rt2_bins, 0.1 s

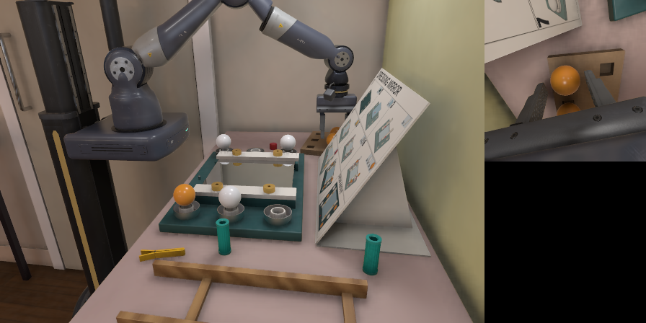R 646 100 63, 0 -1 -100, -100 1 0, 57. Base. Camera 560 -893 375, -19 91 -37, 98 18 -5

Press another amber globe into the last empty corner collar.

0 128 128 124 128 128 128 122 128 128 128
